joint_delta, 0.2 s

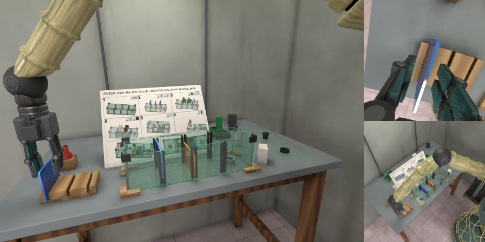R joints 125 6 12 83 -19 -45 70, 864 -185 90, 0 0 -100, -81 -59 0, 38. Torso joints 622. Base. Camera 337 138 341, 34 -90 -27, -94 -34 -3

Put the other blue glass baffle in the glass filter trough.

R501502501501501501499462 B500500500
